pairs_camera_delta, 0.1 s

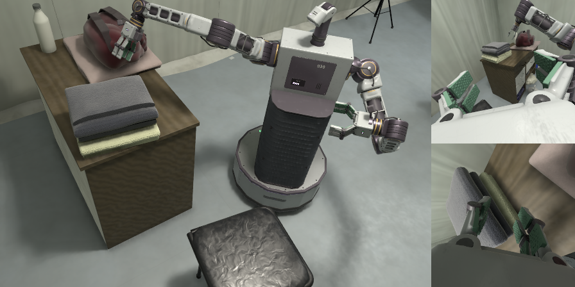R -437 -417 1715, -47 84 26, 40 -6 92, 58. L 448 -98 1408, -94 -23 26, 34 -76 56, 112. Camera 2000, 8 -68 -73

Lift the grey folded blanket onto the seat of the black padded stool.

R: position x=-46 y=+25 z=-8 rotation rx=-3.3 ry=+5.4 rz=+4.2 | L: position x=+0 y=+0 z=+0 rotation rx=+0.0 ry=+0.0 rz=+0.1
